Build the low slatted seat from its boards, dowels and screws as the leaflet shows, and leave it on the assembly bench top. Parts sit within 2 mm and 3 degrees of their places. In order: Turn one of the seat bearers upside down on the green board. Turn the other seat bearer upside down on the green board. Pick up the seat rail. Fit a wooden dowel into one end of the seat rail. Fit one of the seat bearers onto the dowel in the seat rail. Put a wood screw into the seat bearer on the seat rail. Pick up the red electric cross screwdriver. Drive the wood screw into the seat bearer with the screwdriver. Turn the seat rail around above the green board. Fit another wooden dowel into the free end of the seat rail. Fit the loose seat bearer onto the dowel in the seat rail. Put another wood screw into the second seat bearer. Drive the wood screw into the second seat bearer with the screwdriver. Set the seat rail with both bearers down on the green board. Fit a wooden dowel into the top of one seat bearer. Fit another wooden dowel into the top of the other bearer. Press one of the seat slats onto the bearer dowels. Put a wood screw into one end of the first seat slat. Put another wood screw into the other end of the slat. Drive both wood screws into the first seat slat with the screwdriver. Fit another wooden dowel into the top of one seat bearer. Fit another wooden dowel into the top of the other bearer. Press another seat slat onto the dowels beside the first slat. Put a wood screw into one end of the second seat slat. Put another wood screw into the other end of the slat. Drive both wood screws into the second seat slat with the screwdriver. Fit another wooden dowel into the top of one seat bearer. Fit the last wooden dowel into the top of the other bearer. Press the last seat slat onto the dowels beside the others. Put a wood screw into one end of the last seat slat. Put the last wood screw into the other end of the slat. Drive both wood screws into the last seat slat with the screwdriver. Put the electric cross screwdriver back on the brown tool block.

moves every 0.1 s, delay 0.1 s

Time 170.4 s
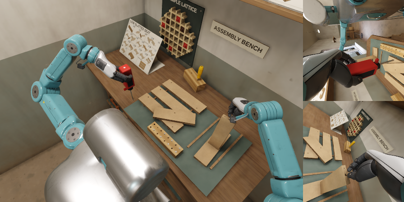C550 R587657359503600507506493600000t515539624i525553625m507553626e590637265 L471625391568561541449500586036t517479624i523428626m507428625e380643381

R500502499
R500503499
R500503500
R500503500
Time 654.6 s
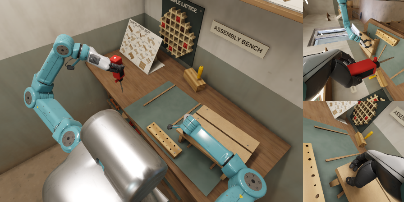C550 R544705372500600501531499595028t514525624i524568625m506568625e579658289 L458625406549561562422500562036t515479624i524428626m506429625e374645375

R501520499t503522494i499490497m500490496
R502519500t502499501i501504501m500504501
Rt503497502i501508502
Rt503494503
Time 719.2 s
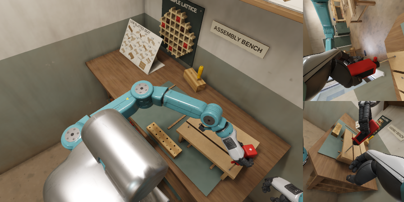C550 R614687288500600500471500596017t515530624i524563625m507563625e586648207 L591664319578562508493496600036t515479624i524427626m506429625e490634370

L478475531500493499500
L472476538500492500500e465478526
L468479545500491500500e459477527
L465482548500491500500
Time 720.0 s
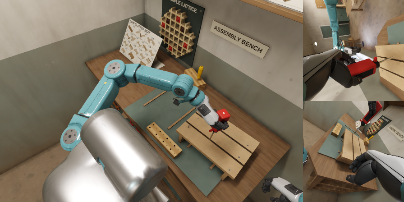C550 R614687288500600500471500596017t515530624i524563625m507563625e585648207 L567648352575561525471496596036t515479624i524427626m506429625e460623390

L469505543500491501500e460504513
L474510537500492500500e466506510
L479513529500493500500
L484515522500494500500
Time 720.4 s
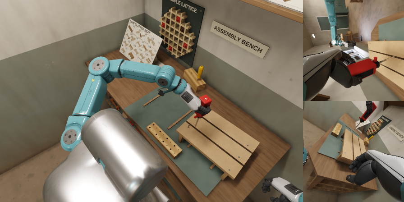C550 R614687289500600500471500596017t515530624i524563625m507563625e586648207 L554650371571561534459496591036t515479624i524427626m506429625e443624396

L491516513500496500500
L496515505
L499509501501499501500
hold
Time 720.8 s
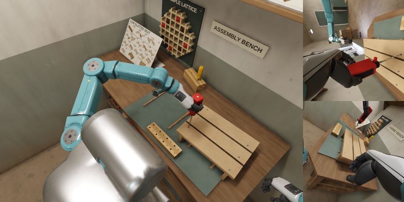C550 R614687288500600500471500596017t515530624i524563625m507563625e586648207 L549657377569561538454496589036t515479624i524427626m506429625e437627397

L500499499500500500500
hold
hold
hold
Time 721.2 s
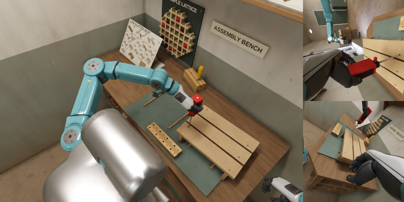C550 R614687288500600500471500596017t515530624i524563625m507563625e585648207 L549658377569561539454496588036t515479624i524427626m506429625e438627397

hold
L500504500
L501508501
L501507501
hold
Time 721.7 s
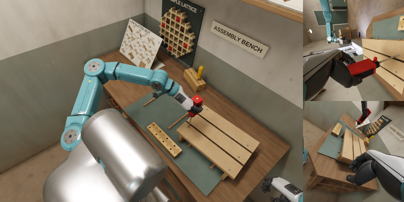C550 R614687289500600500471500596017t515530624i524563625m507563625e586648207 L550660378569561539454496588036t515479624i524427626m506429625e438628398

hold
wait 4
L499500499
L499501499
L500502499
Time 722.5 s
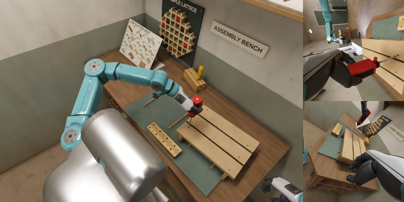C550 R614687288500600500471500596017t515530624i524563625m507563625e586648207 L549660377569561539454496588036t515479624i524427626m506429625e438628398

L500502500
L500502500
hold
L499501499
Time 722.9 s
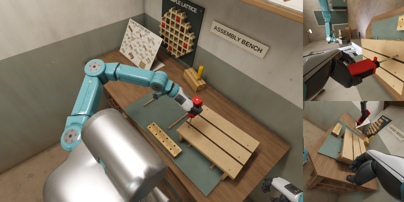C550 R614687288500600500471500596017t515530624i524563625m507563625e586648207 L550661377569561539454496588036t515479624i524428626m506429625e438629398

L500502500
L500503500
L500503500e501497499
L500505500
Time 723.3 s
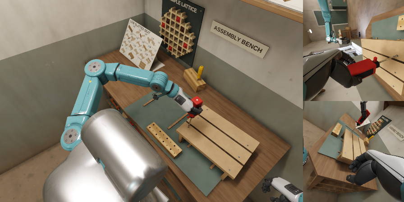C550 R614687288500600500471500596017t515530624i524563625m507563625e586648207 L550662377569561539454496588036t515479624i524428626m506429625e438629398

L500507500
L500508501
L500509501
L500510501
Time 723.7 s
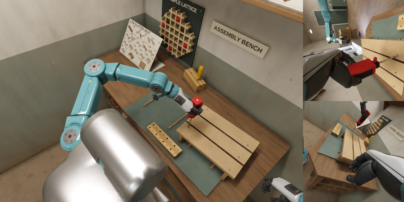C550 R613687288500600500471500596017t515530624i524563625m507563625e585648207 L550662377569560539453496588036t514479624i523428626m506429625e438628398

hold
hold
hold
L500509501
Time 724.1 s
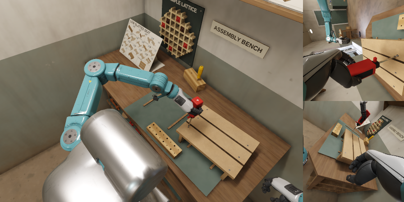C550 R613687288500600500471500596017t515530624i524563625m507563625e585648207 L550662377570560539453496588036t513479624i523428626m506429625e438629398

L500509501
hold
L499509501
hold
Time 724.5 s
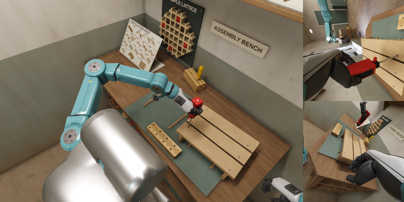C550 R613687288500600500471500596017t515530624i524563625m507563625e586648207 L550663377569560539453497588036t513479624i523428626m506429625e438629398

hold
hold
hold
hold
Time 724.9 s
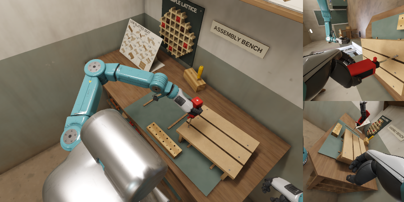C550 R613687288500600500471500596017t515530624i524563625m507563625e586648207 L550663377569560539453497588036t513479624i523428626m506429625e438629398

hold
hold
hold
hold
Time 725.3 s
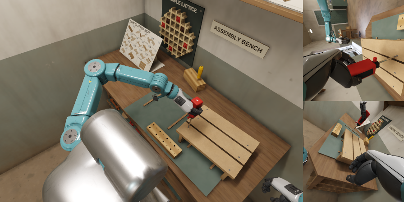C550 R613687288500600500471500596017t515530624i524563625m507563625e585648207 L550663377569560539453497588036t514479624i523428626m506429625e438629398

L500509501
L500511501
hold
hold
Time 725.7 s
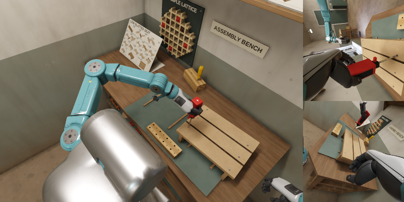C550 R613687288500600500471500596017t515530624i524563625m507563625e585648207 L550663377570560539453497588036t513479624i523428626m506429625e438629398

L499511501
hold
hold
L500511501
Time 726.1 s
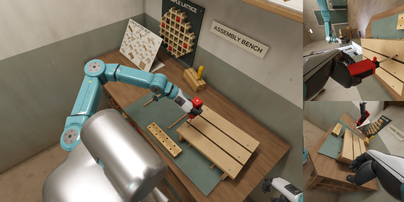C550 R613687288500600500471500596017t515530624i524563625m507563625e585648207 L550663377570560539453497588036t513479624i523428626m506429625e438629398

hold
hold
hold
L499511501
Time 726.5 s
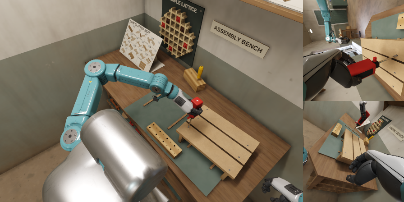C550 R613687288500600500471500596017t515530624i524563625m507563625e585648207 L550664377570560540453497588036t513479624i523428626m506429625e438629398

hold
hold
L500511500
hold
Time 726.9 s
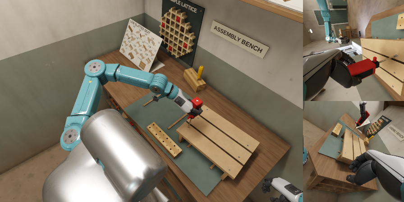C550 R613687288500600500471500596017t515530624i524563625m507563625e585648207 L550664378570560540453497588036t513479624i523428626m506429625e438629398

hold
L499511501
hold
hold
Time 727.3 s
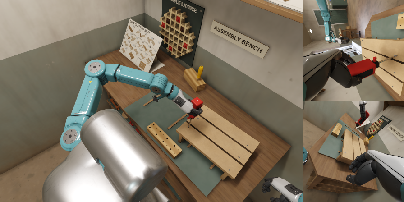C550 R613687288500600500471500596017t515530624i524563625m507563625e585648207 L550664378570560540453497588036t513479624i523428626m506429625e438629398

L500511500
L500512500
hold
hold
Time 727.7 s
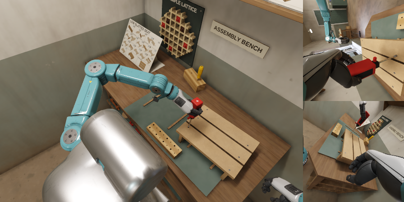C550 R613687288500600500471500596017t515530624i524563625m507563625e585648207 L550664377570560540453497588036t513479624i523428626m506429625e438629398

hold
L499512501
hold
hold
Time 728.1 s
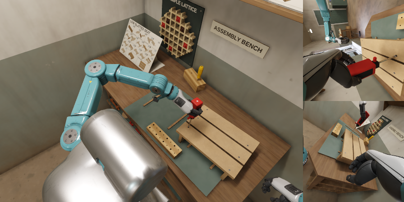C550 R613687288500600500471500596017t515530624i524563625m507563625e585648207 L550664377570560540453497588036t513479624i523428626m506429625e438630398

L500512501
hold
hold
hold
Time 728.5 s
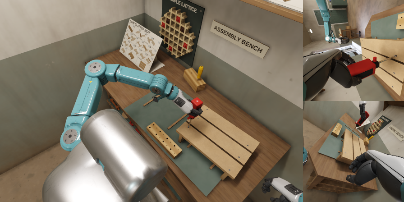C550 R613687288500600500471500596017t515530624i524563625m507563625e585648207 L550665377570560540453497588036t513479624i523427626m506429625e438630398

L499512501
hold
hold
L500513500
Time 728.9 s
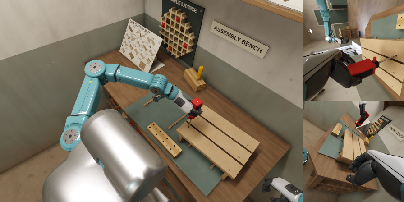C550 R613687288500600500471500596017t515530624i524563625m507563625e585648207 L550665378570560540453497588036t513479624i523427626m506429625e438630398

hold
hold
hold
L499513501
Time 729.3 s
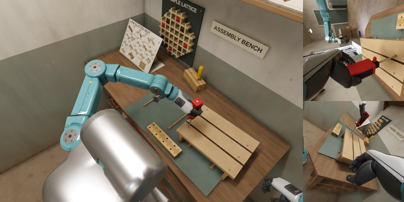C550 R613687288500600500471500596017t515530624i524563625m507563625e585648207 L550665377570560540453497588036t513479624i523427626m506429625e438630398

hold
hold
hold
L500513501
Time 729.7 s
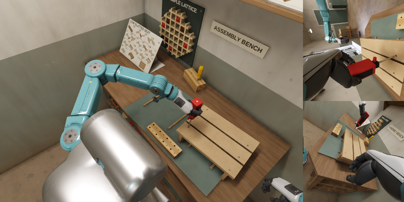C550 R613687288500600500471500596017t515530624i524563625m507563625e585648207 L550665378570560540453497588036t513479624i523427626m506429625e438630398

hold
L499513500
L499513500
hold
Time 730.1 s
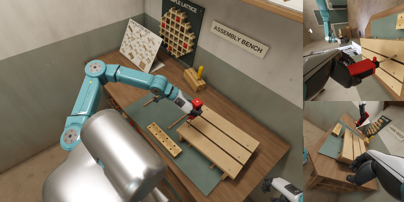C550 R613687288500600500471500596017t515530624i524563625m507563625e585648207 L550665377570560540453497588036t513479624i523427626m506429625e438630398

L500514501
hold
hold
L499514501
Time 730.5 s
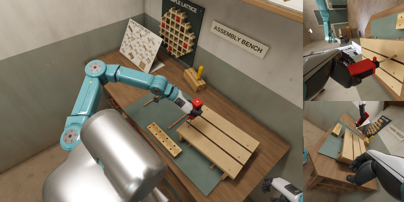C550 R613687288500600500471500596017t515530624i524563625m507563625e585648207 L550665377570560540452497588036t513479624i523427626m506429625e438630398

hold
hold
hold
L499514501
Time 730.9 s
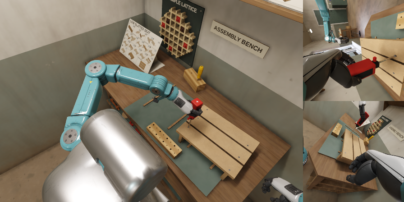C550 R613687288500600500471500596017t515530624i524563625m507563625e585648207 L550666378570560540452497588036t513479624i523427626m505429625e438630398

hold
L499515500
hold
hold
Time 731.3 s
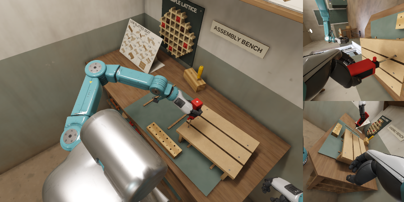C550 R613687288500600500471500596017t515530624i524563625m507563625e585648207 L550666377570559540452497588036t513479624i523427626m505429625e438630398

hold
hold
hold
hold
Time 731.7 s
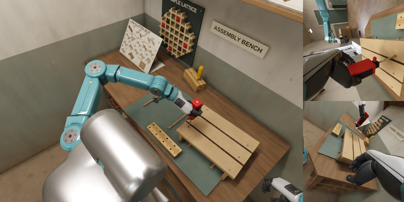C550 R613687288500600500471500596017t515530624i524563625m507563625e585648207 L550666377570559540452497588036t513479624i523427626m505429625e438630398

hold
hold
L499514501
hold
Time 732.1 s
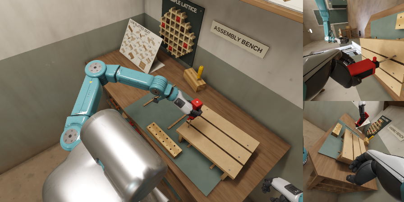C550 R613687288500600500471500596017t515530624i524563625m507563625e585648207 L550666377570559540452497588036t513479624i523427626m505429625e438630398

L499515501
hold
hold
hold
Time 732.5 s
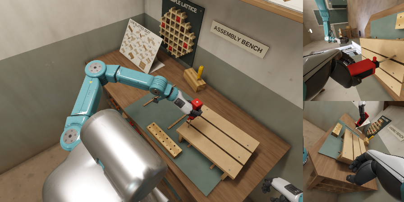C550 R613687288500600500471500596017t515530624i524563625m507563625e585648207 L550666378570559540452497588036t513479624i523427626m505429625e438630398

L500515501
hold
hold
L499516500
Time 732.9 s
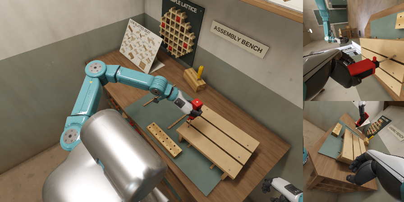C550 R613687288500600500471500596017t515530624i524563625m507563625e585648207 L550666378570559540452497588036t513479624i523427626m505429625e438630398

hold
hold
hold
L499516501
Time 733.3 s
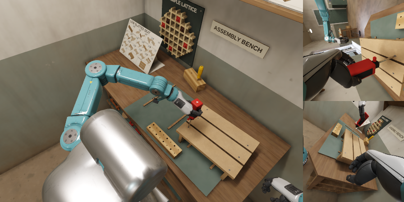C550 R613687288500600500471500596017t515530624i524563625m507563625e585648207 L550667377570559540452497588036t513479624i522427626m505429625e438631398

hold
hold
L499516501
hold
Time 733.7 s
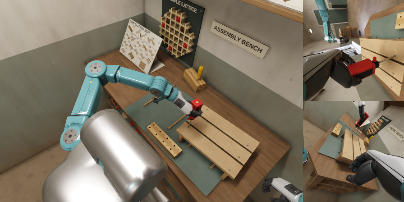C550 R613687288500600500471500596017t515530624i524563625m507563625e585648207 L550667378570559540452497588036t513479624i522427626m505429625e438631398

hold
L499516500
hold
L499517501
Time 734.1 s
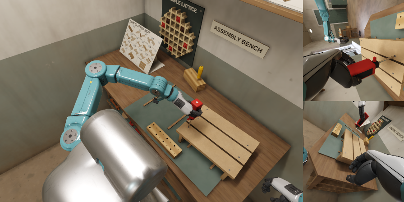C550 R613687288500600500471500596017t515530624i524563625m507563625e585648207 L550667377570559540452497588036t513479624i522427626m505429625e438631398

hold
hold
hold
hold
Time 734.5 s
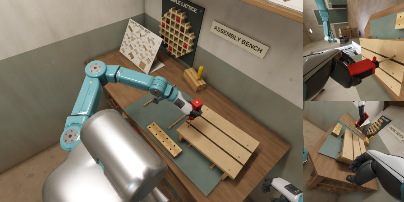C550 R613687288500600500471500596017t515530624i524563625m507563625e585648207 L550667378570559540452497588036t513479624i522427626m505429625e438631398

hold
L499517500
hold
hold
